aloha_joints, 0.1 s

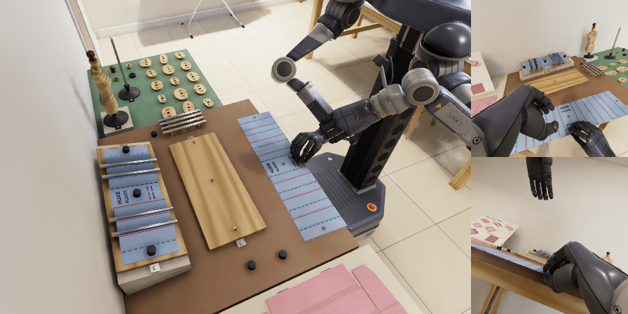R joints -11 54 -129 82 -40 -103 139, 412 133 7, 78 42 -46, 51 -3 86, 6, tips 15 35 125, 21 55 126, 4 58 126, -13 58 122, -28 60 109. L joints 84 73 -64 128 84 -74 48, 401 204 219, 5 -47 -88, -100 0 -5, 22, tips 15 -28 125, 21 -65 126, 4 -65 125, -12 -66 122, -28 -68 109. Torso joints 492. Base. Camera 893 680 790, -26 -62 -74, -92 40 -1
[1.462, 1.272, -1.110, 2.226, 1.469, -1.287, 0.837, 0.23, 0.015, -0.028, 0.125, 0.021, -0.065, 0.126, 0.004, -0.065, 0.125, -0.012, -0.066, 0.122, -0.028, -0.068, 0.109, -0.191, 0.946, -2.244, 1.428, -0.703, -1.799, 2.424, 0.07, 0.015, 0.035, 0.125, 0.021, 0.055, 0.126, 0.004, 0.058, 0.126, -0.013, 0.058, 0.122, -0.028, 0.060, 0.109, 0.492, 0.000, 0.000, 0.000]

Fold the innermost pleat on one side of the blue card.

[1.461, 1.274, -1.109, 2.226, 1.470, -1.288, 0.838, 0.23, 0.015, -0.028, 0.125, 0.021, -0.065, 0.126, 0.004, -0.065, 0.125, -0.012, -0.065, 0.122, -0.028, -0.068, 0.109, -0.183, 0.942, -2.236, 1.436, -0.715, -1.796, 2.412, 0.00, 0.015, 0.038, 0.125, 0.021, 0.051, 0.126, 0.004, 0.053, 0.126, -0.013, 0.057, 0.122, -0.028, 0.055, 0.109, 0.491, 0.000, 0.000, 0.000]
